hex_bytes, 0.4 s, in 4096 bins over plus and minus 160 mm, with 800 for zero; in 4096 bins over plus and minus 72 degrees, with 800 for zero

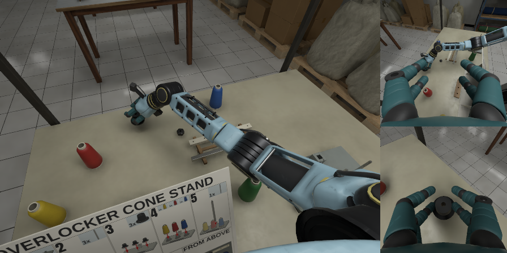R -218 529 497, -71 66 25, 34 0 94, 28, tips 19 -22 131, 19 22 131, -19 23 131, -19 -23 132. L -293 165 194, 67 49 55, 62 3 -78, 62, tips 19 39 131, 19 -39 131, -19 -39 131, -19 39 131. Base. Camera 602, 0 78 63, 100 0 0

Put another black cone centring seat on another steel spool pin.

81AA293B875880088FBD78008008008008008008007EC7F880080080080380180380080080071A800800800800800800800800800800800800800800800
